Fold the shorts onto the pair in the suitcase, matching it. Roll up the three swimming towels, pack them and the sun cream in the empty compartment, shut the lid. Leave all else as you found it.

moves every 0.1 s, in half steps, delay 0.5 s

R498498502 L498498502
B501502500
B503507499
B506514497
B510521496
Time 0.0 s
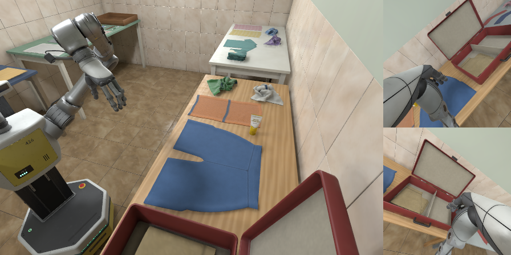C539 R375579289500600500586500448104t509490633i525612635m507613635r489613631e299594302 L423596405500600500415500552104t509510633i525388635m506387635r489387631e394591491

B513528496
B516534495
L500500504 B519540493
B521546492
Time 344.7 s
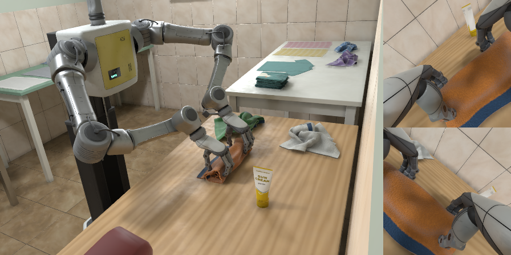C524 R512664509500600500591500459047t513518634i525581635m506581635r488582631e414607471 L535664548500600500420500560053t513483634i525411636m507418636r489414632e530566638

Ri500496500m500495500r500495500 Lt501495500i500506500m500506500r500506500
Rt501504501i500496500m500495500r500495500 Lt501494500i500506500m500506500r500506500
Rt501504501i500495500m500495500r500495500 Li500506500m500506500r500506500
Rt501504500i500495500m500494499r500495500 Lt501493499i500506499m500507499r500506500
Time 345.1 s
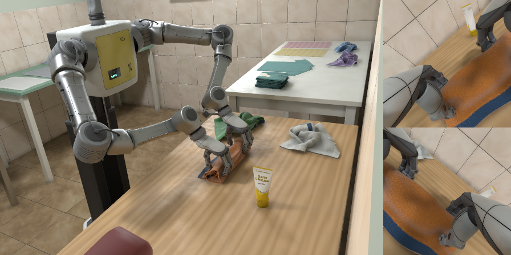C524 R512664509500600500591500459038t514521634i525576635m506576635r489575631e414607471 L535664548500600500420500560043t514479634i525417636m507424636r489421632e530566638

Rt501506500i500495500m500494500r500495500 Lt501493499i500507499m500507499r500506500
R498500501t501507500i500494500m500494500r500495500 Lm500507499r500506500
Ri500494500m500494500r500495500 Li500504500m500506499r500506500
Rt500502499i500493499m500492498r500494500 Lt500498499i500504500m500507499r500506500
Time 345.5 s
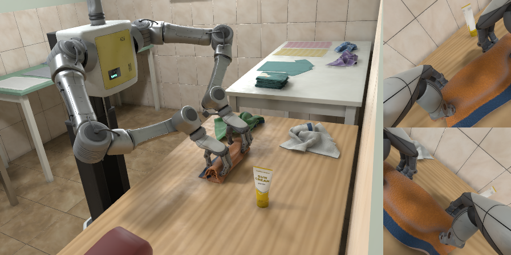C524 R512664509500600500591500459031t514524634i525573635m506571636r489570631e414607471 L535664548500600500420500560034t514476635i525423636m507430636r489427632e530566638

Ri500492499m500492498r500494499 Li500504500m499507499r500506499
Ri499492499m500492498r500493499 Li500505500m499507499r500506499
Ri499493499m500493499r500493499 Li500505500m500503499r500506499
Ri499492499m500493499 Lt501496500i500505500r500505500
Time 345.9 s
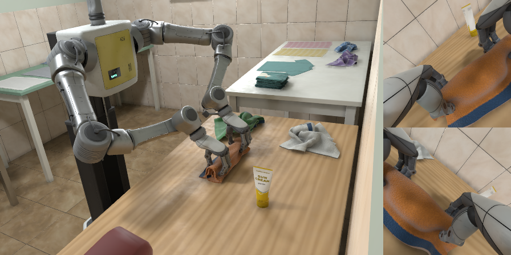C524 R512664509500600500591500459024t515527635i525568636m506566637r489564632e414607471 L535664548500600500420500560023t515473635i525431635m507436636r489435632e530566638

Ri499492499m500492499r500494499 Li500506500r500505500
Ri499491499m500497499 Li499507500
Rt502516498i498492497m500494497 Li499508499
Rt504534491i496483492m499489494 Li499509498
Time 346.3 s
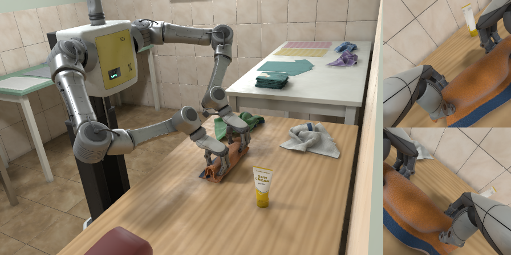C524 R512664509500600500591500459022t514524635i526564636m506562636r488559632e414607471 L535664548500600500420500560022t514475634i525434635m507440637r489441632e530566638

Rt506548482i494476488m499484492 Lt501492499i499508498
Rt507550479i495475486m499483491 Lt503476494i497512495m499506497
Rt506547480 Lt505460487i495519491m499511495
Rt506547479i493475487m497483491r501491496 Lt507450479i494525487m499514493
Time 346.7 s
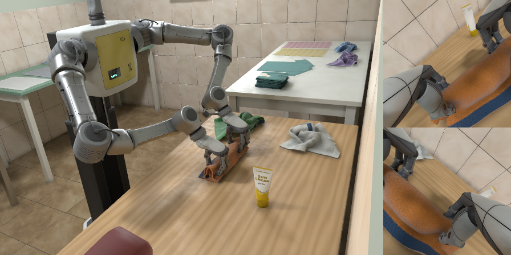C524 R512664509500600500591500459021t514521635i526559637m507558637r488555632e414607471 L535664548500600500420500560021t514477635i526438636m507441636r489446632e530566638

Rt506547479i494473487m500482491 Lt506453479i493523488r500508496
Rt506547479m501481491 Lt506453479i492523489m498514493
Rt506547479i492473486 Lt506453479i492525488m497515493
Rt507549478i492473485 Lt506453479i492527487
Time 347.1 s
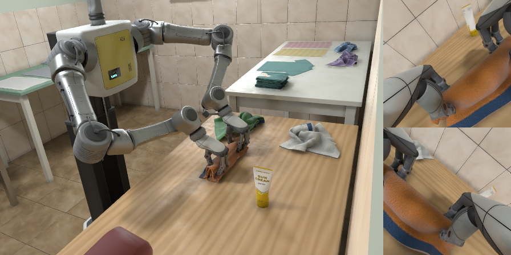C524 R512664509500600500591500459012t515528634i525555636m508557637r488555633e414607471 L535664548500600500420500560017t514476635i525443636m507442636r489446632e530566638

Rt507549478m499482490 Lt507452478i492527486m499516492
Rt507549478i492474486 Lt507451478m499516492
Rt507549478 Lt507450477m499517492
Rt507549478 Lt507449477i491526486
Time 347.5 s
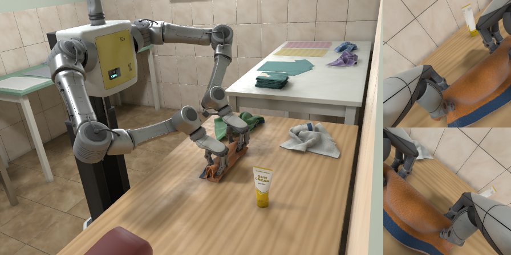C524 R512664509500600500591500458011t515528634i525555636m508556637r489553632e414607471 L535664548500600500420500560011t515471634i526444636m508443635r489446632e530566638

Rt507549478 Lt507449477
Rt507549478 Lt507449477
R498498501t507549478 L499500502t507449477m497517491
Rt507549478 L499498502t507449477
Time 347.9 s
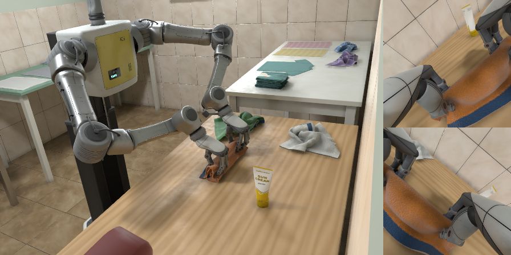C524 R512664509500600500591500458011t515528634i526554636m507556637r489553632e414607471 L535664548500600499420500560011t515472635i526446636m507444636r489447632e530566638

R498496501t507549478 L499496502t507449477
R498494501t507549478 Lt507449477
Rt507549478 L499496502t507449476
R498496501t507549478 Lt507449476
R498494501t507549478 L499496502t507449476
Rt507549478 L499494502t507449477
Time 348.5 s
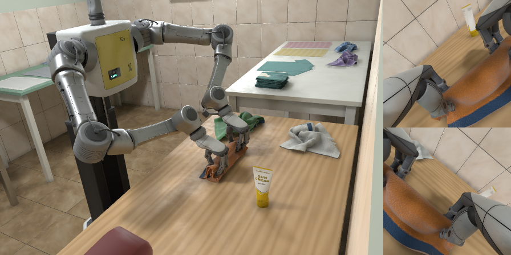C524 R512664510500600500591500458011t515528634i526554636m507556637r489553632e414607471 L535664548500600500420500560010t515472635i526446636m508445637r489447632e530566638

R498494501t507549478 Lt507449477
Rt507549478 L501496502t507449477
R498494501t507549478 L501494502t507449476
Rt507549478 Lt507449476
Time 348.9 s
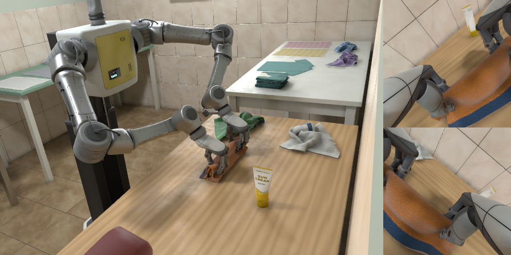C524 R512663510500600500591500458011t515528634i526554636m507556638r489553632e414607471 L535663548499600500420500560010t515472635i526446636m508445637r489447632e530565638

R498494501t507549478 L499494502t507449476
Rt507549478 Lt507449476
R500494500t507549478 Lt507449476
Rt507549478 L500494500t507449476
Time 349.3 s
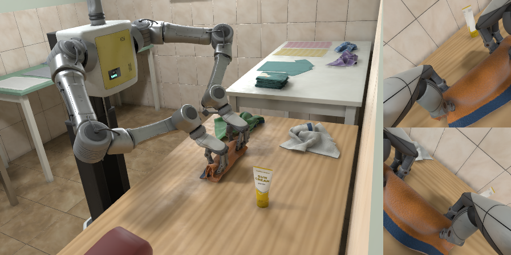C524 R512663510500600500591500458011t515528634i526554636m507556638r489553632e414606471 L535663548499600500420500560010t515472635i526446636m508445637r489447632e530565638

R498496501t507549478 Lt507449476
R498494501t507549478 L499494502t507449476
R498494501t507549478 L499494502t507449476
R498494501t507549478 L499494502t507449476
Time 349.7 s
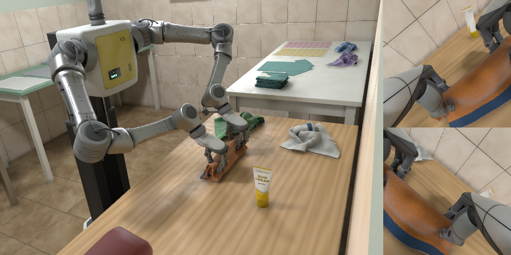C524 R512662510500600500591500458011t515528634i526554636m507556638r489553632e414606471 L535662548499600500420500560010t515472635i526446636m508445637r489447632e530564638

Rt507549478 L499494502t507449477
R498496501t507549478 Lt507449477
R498494501t507549478 L500494500t507449476
R498494501t507549478 Lt507449476
